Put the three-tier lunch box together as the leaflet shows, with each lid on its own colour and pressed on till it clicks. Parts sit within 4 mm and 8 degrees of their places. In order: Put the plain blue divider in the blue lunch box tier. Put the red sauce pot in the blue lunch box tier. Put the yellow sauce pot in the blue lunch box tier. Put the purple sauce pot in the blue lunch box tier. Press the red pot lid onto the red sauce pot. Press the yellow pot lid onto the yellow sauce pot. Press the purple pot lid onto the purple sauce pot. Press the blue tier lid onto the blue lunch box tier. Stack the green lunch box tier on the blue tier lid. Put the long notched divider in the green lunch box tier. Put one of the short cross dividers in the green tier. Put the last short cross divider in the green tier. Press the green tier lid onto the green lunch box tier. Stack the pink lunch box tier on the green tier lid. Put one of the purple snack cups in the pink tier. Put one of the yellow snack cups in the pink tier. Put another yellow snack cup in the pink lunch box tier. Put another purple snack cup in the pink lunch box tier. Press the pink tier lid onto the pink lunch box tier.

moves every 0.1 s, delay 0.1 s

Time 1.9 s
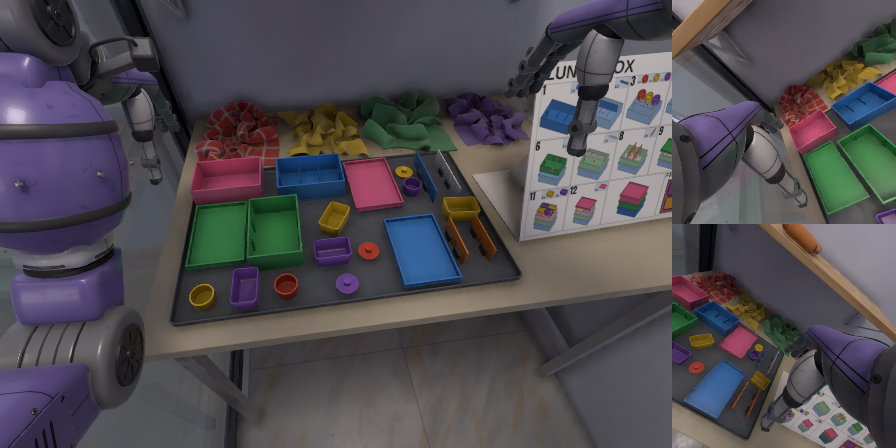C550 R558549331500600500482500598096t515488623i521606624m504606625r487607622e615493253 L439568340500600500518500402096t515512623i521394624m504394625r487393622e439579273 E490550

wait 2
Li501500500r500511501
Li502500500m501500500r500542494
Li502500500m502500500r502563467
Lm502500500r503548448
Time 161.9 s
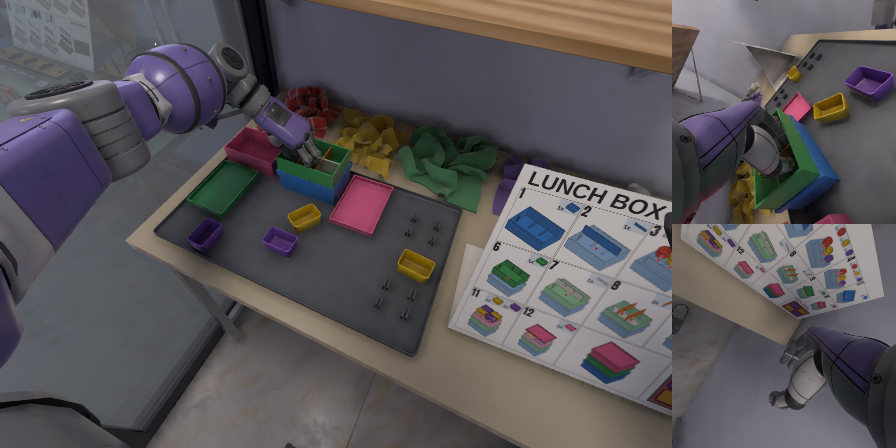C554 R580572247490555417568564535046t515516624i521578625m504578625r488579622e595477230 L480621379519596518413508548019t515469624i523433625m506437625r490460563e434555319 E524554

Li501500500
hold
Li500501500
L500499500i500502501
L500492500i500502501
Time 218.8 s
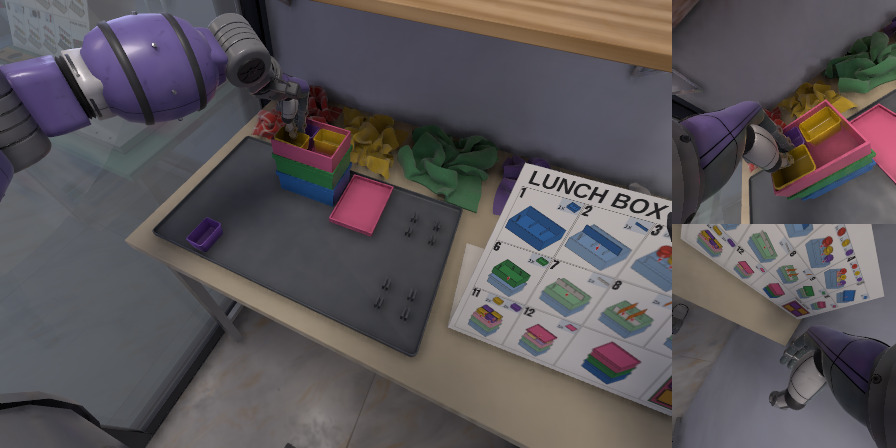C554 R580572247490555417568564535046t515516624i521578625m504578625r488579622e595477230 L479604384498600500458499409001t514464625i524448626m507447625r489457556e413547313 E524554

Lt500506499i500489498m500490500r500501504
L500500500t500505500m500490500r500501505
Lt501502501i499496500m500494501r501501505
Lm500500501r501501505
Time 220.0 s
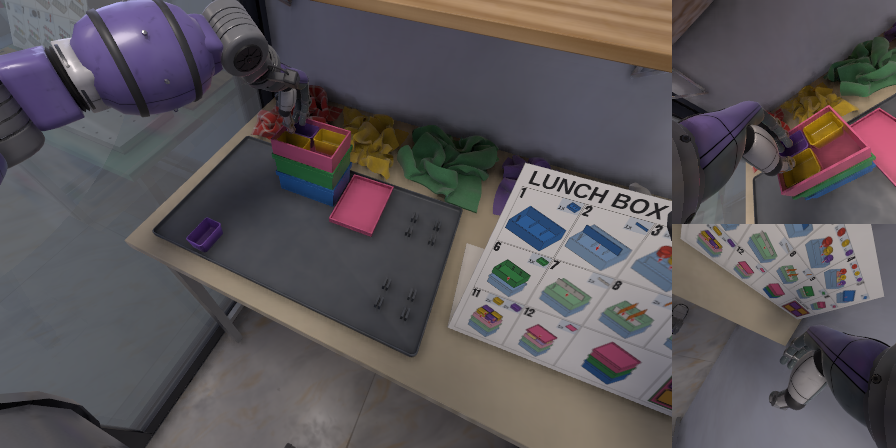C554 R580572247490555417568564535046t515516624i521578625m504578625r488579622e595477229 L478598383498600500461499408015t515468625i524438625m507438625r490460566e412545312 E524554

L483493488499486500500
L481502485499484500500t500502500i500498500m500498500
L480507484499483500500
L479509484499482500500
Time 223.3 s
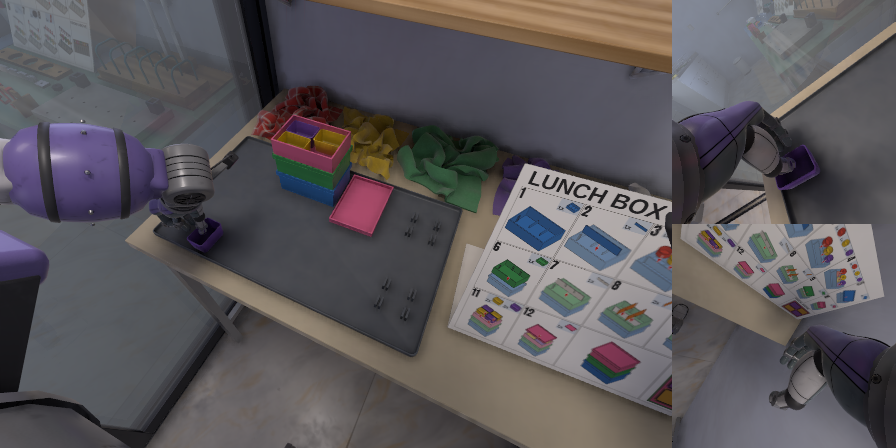C554 R580572247490555417568564535046t515516624i521578625m504578625r488579622e595477230 L428633344505600497588494452019t515470625i524436625m507436625r490460566e394548295 E524554

hold
Lt500496500i500503500m500503500
L500500500t500493500i500505500m500505500
Li500505500m500505500
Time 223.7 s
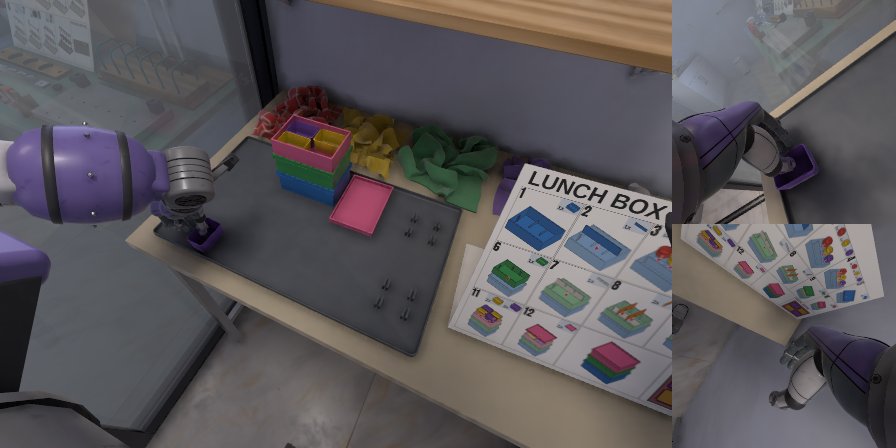C554 R580572247490555417568564535046t515516624i521578625m504578625r488579622e595477230 L428633344505600497588494452012t515466625i524439626m507439625r490460566e394548295 E524554

Lt500494500i500505500m500505500
Lt500494500i500505500m500505500
Lt500494500i500506500m500505500
Li500506500m500506500
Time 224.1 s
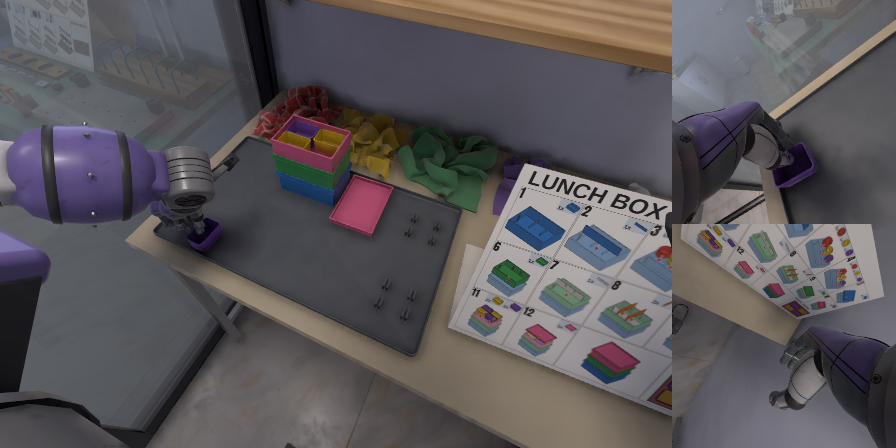C554 R580572247490555417568564535046t515516624i521578625m504578625r488579622e595477230 L428633344505600497588494452001t515460625i524445626m507445626r490460566e394548295 E524554

Lt500494498i499502499m499502499
Lt501486495i498504497m499504497r500500498
Lt502480491i498506496m499506495r500500497
Li498508496m499508495r500500497
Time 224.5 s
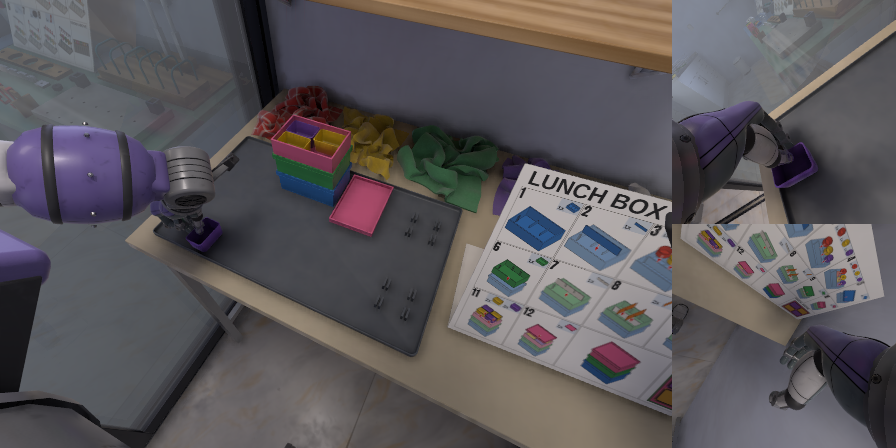C554 R580572247490555417568564535046t515516624i521578625m504578625r488579622e595477230 L428633344505600497588494452000t515458624i524445625m506445625r490460564e394548295 E524554

L500498500t502483493r500500497
L502489501500501500500t502484494i498509497r500500497
L504479503500503499500r500500497
L510474505499507499500
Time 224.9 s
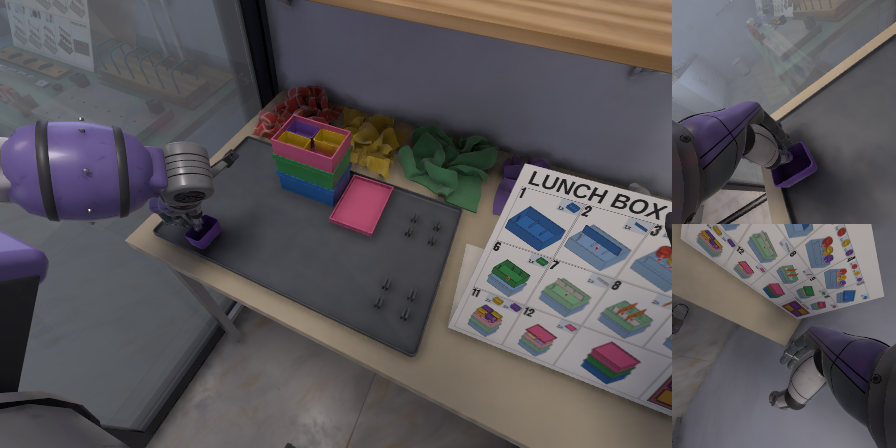C554 R580572247490555417568564535046t515516624i521578625m504578625r488579622e595477230 L429629345506600497587493450000t515458624i523445625m505445625r490460560e393546295 E524554

L516474508499511500500r500499497
L521476511500514500500e502493505
L524478512500516499500
L527478513499517499500r500499498
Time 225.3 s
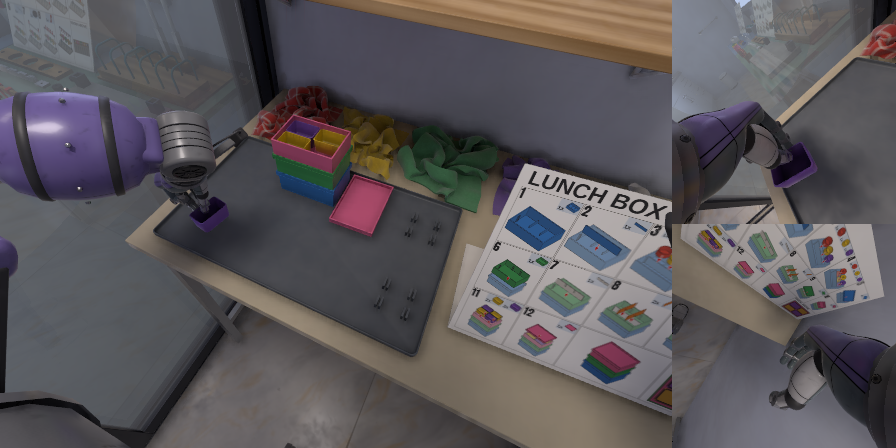C554 R580572247490555417568564535046t515516624i521578625m504578625r488579622e595477230 L437618349506600495575493434000t515458624i523445625m505445625r490459557e393543297 E524554

L528480513499518499500
L527481514499518499500
L528482515499519499500
L529483515499519499500
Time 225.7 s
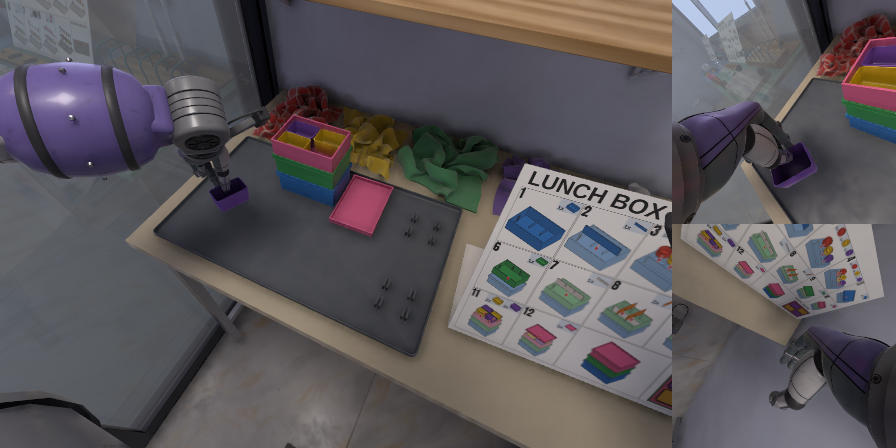C554 R580572247490555417568564535046t515516624i521578625m504578625r488579622e595477230 L450609355505600492553491416000t515458624i523445625m505445625r490458556e397543300 E524554

L529484514499518499500
L528484514500518499500
L527485514500518499500
L527486514499518500500
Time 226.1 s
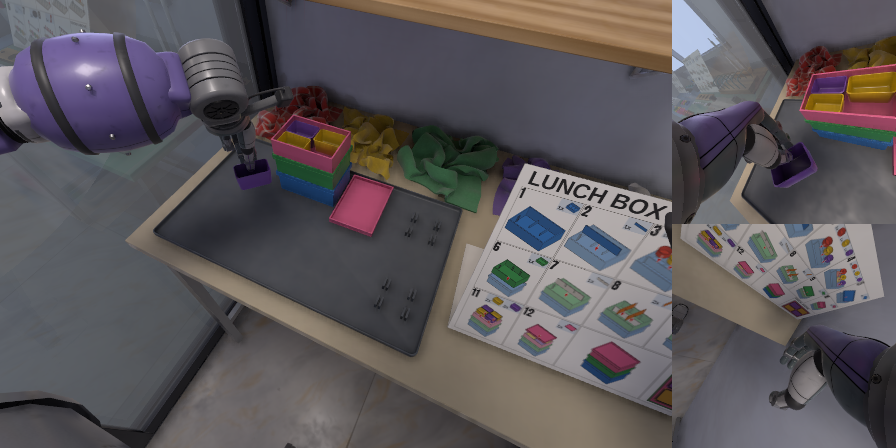C554 R580572247490555417568564535046t515516624i521578625m504578625r488579622e595477230 L462602361503599490528489405000t515458624i523445625m505445625r490458556e402544305 E524554

L528486514499519500500
L529486514499519499500e515497513
L529486514500518499500
L528487514500518500500
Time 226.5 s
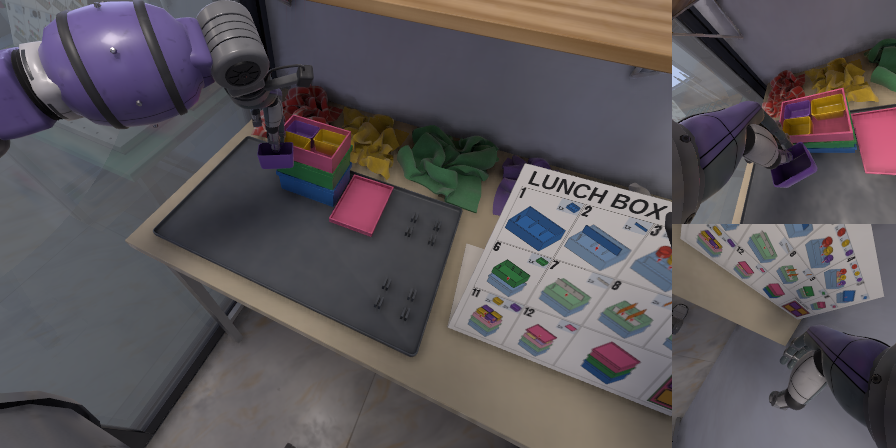C554 R580572247490555417568564535046t515516624i521578625m504578625r488579622e595477230 L475596367500599488499488401000t515458624i523445625m505445625r490458556e409544311 E524554

L527488514499518500500
L528488514499519500500
L528491513499518500500
L528495513500518500500
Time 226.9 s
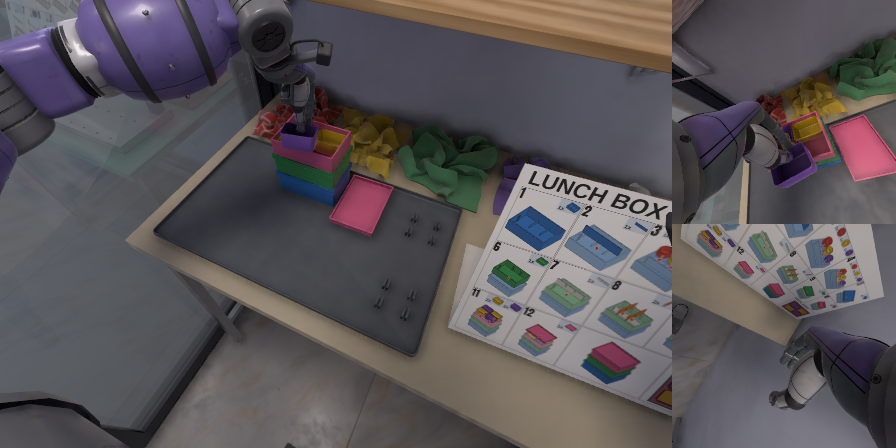C554 R580572247490555417568564535046t515516624i521578625m504578625r488579622e595477230 L487591373496599486472486405000t515458624i523445625m505445625r490458556e418543316 E524554

L524500511500515500500
L514508507500509500500
L505514503
L500511500500501499500
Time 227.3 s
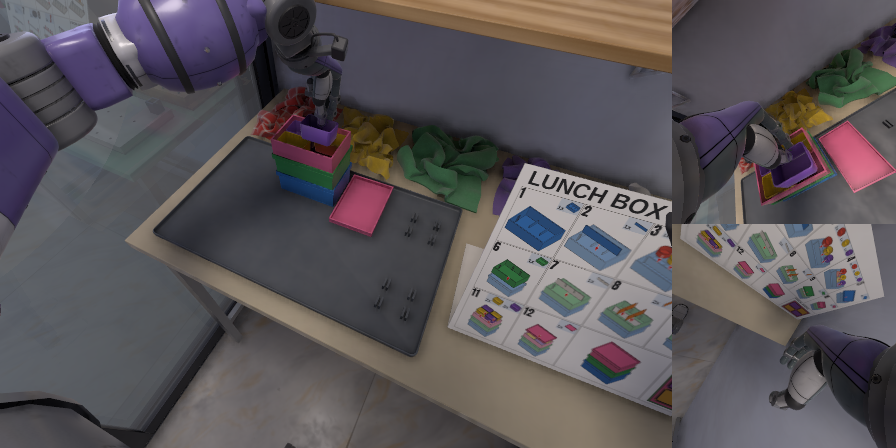C554 R580572247490555417568564535046t515516624i521578625m504578625r488579622e595477230 L494594376493599487458485410000t515458624i523445625m505445625r490458556e424545319 E524554

hold
hold
hold
L500501500502500498500
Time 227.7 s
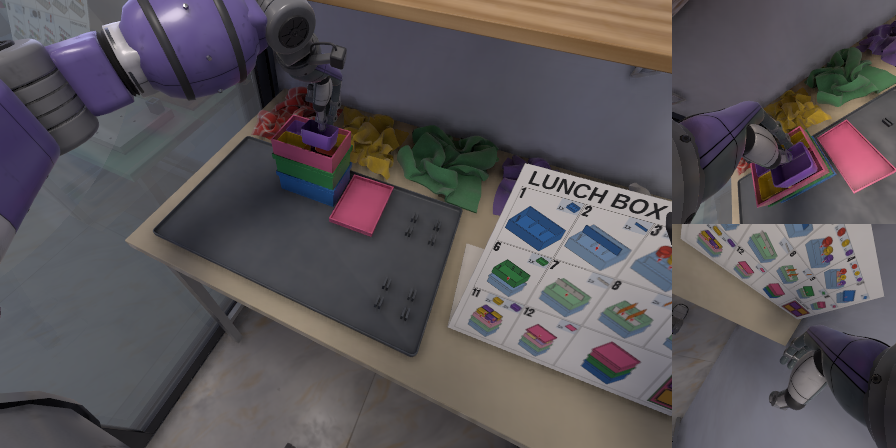C554 R580572247490555417568564535046t515516624i521578625m504578625r488579622e595477230 L494595376494599487458486411000t515458624i523445625m505445625r490458556e424546319 E524554

L500501500504500496500
L500501499505501495500
L499502499505501495500t501484494i498510496m500507497r500499500
L500506499504500497500
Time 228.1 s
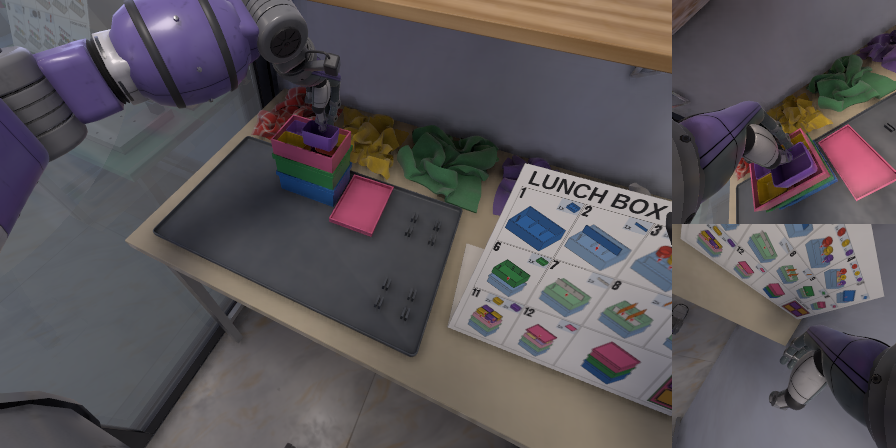C554 R580572247490555417568564535046t515516624i521578625m504578625r488579622e595477230 L494595376501600494456495410000t514458624i523446625m505445625r490458556e420547316 E524554

L500510499
L500515500e500502499
L500518500
L500515500
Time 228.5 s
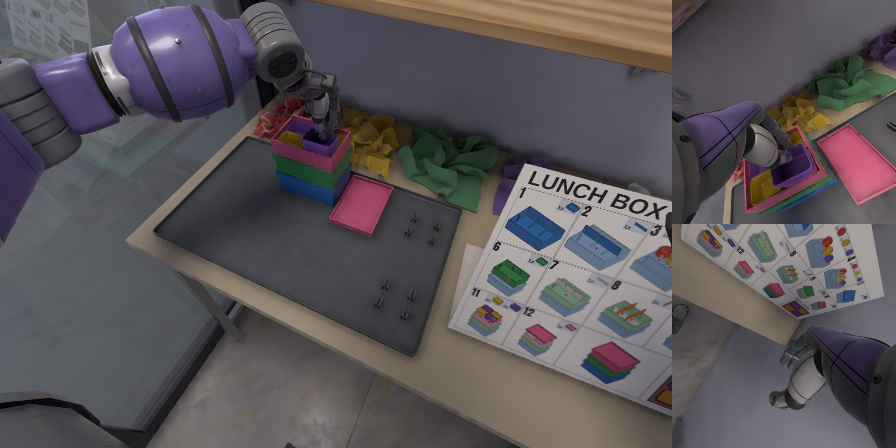C554 R580572247490555417568564535046t515516624i521578625m504578625r488579622e595477230 L494601376502600495456496410000t514458624i523446625m506445625r490457556e419549316 E524554

L500511500
L500506500
hold
hold
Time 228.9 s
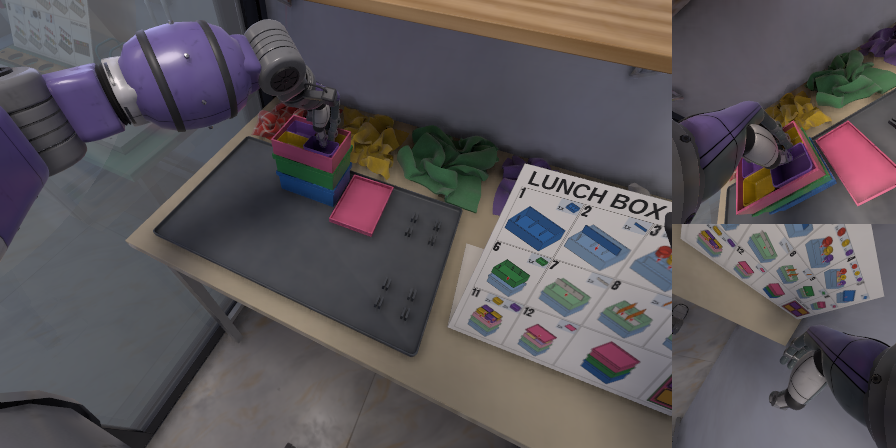C554 R580572247490555417568564535046t515516624i521578625m504578625r488579622e595477230 L494604376502600495456497410000t514459624i523446625m506445625r490457556e420550315 E524554

Lt501486495i499507497m500506498
Lt500495498i500503499m500502499
Lt500501500i500499500m500499500
Lt500501500i499498500m500498500
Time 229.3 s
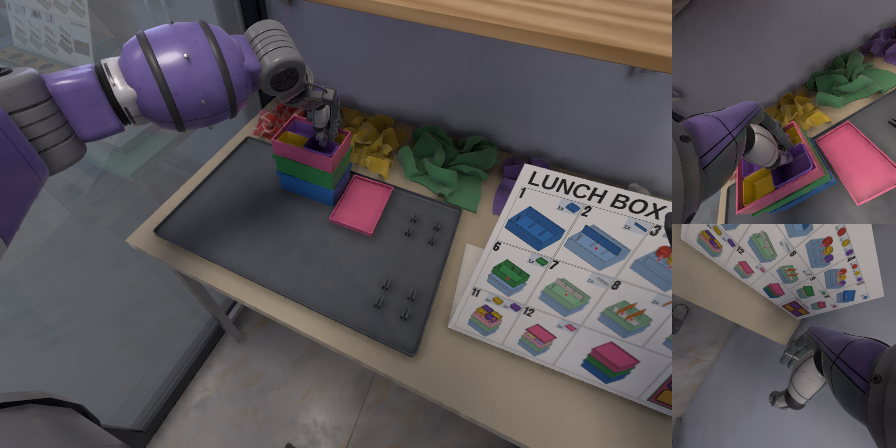C554 R580572247490555417568564535046t515516624i521578625m504578625r488579622e595477230 L494604376502600495456497410000t514460625i524445625m506445625r490457556e420550316 E524554

Lt500501500i499498500m500497500
Lt500502500i500498500
Lt500506500i500495500m500494501r500500501
Lt501507500m500491502r500502505
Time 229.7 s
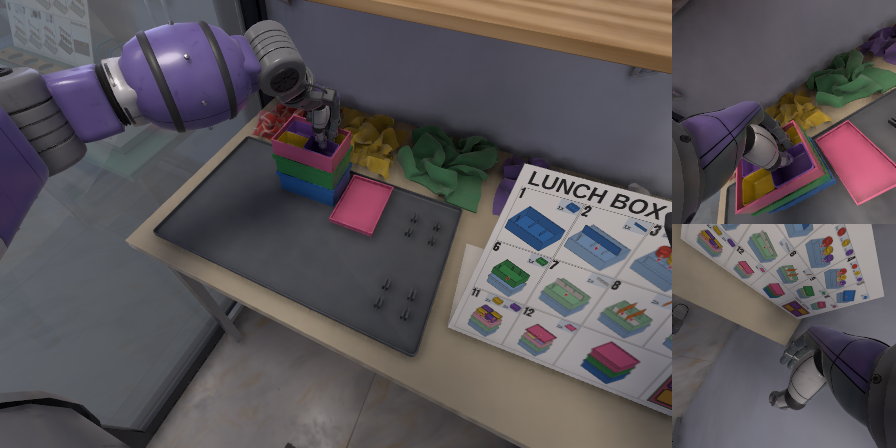C554 R580572247490555417568564535046t515516624i521578625m504578625r488579622e595477230 L494605376502600495456496410006t514463625i523442625m506443624r490457556e420550315 E524554

Lt501505500i500497500m501490502r500501505
Lm501491502r500501505
Li501499500m501497501r500501505
Lm500504500r500501504
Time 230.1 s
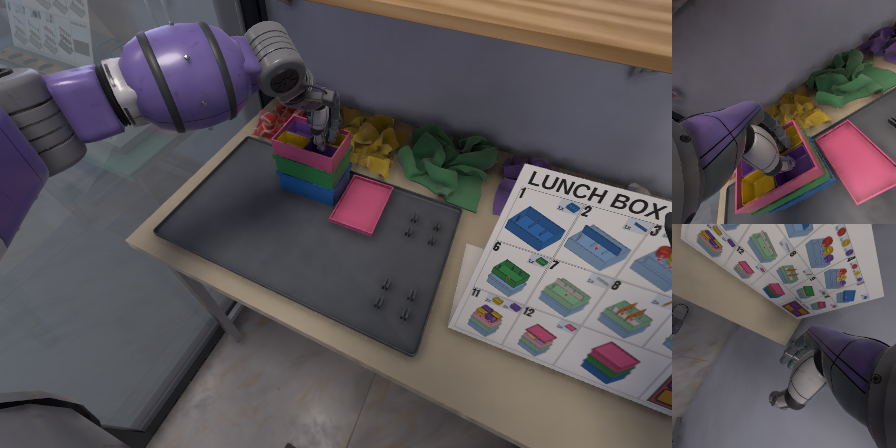C554 R580572247490555417568564535046t515516624i521578625m504578625r488579622e595477230 L494605376501600495456496410017t515468625i523439625m507433626r490459563e420550315 E524554

Lr500501503
hold
hold
L500494500
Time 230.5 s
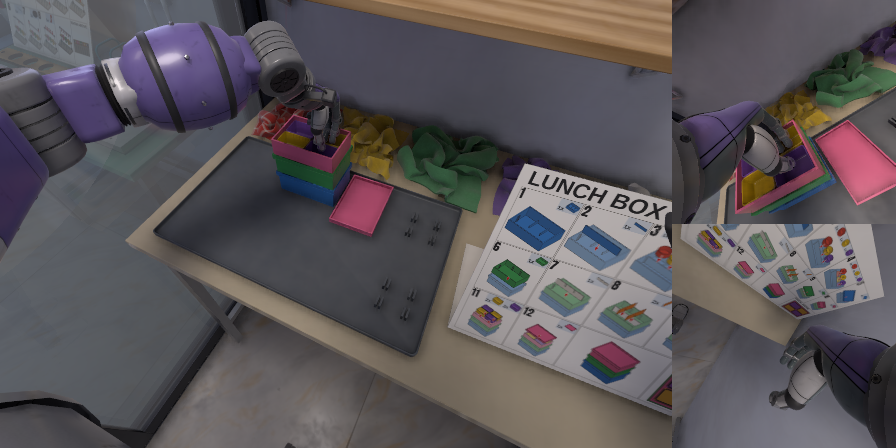C554 R580572247490555417568564535046t515516624i521578625m504578625r488579622e595477230 L494605376502600495456496410015t515468625i524438625m506438626r490460566e420550315 E524554

L500489500
L500486500
L500487500
L500491500
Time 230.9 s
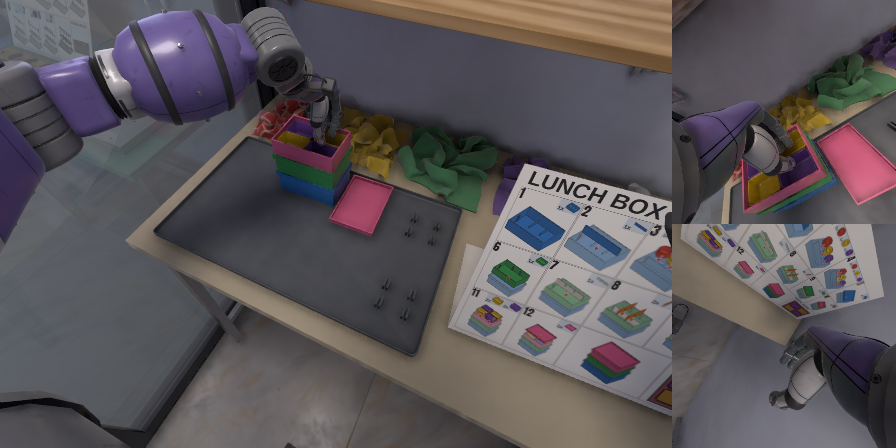C554 R580572247490555417568564535046t515516624i521578625m504578625r488579622e595477230 L494599376502600495456496410015t515468625i524438625m506438625r490460566e419548316 E524554

hold
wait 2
Lt500501500i500498501m500501499
Lt500510502i499487503m499507494
Lt499526502i498472502m499518476
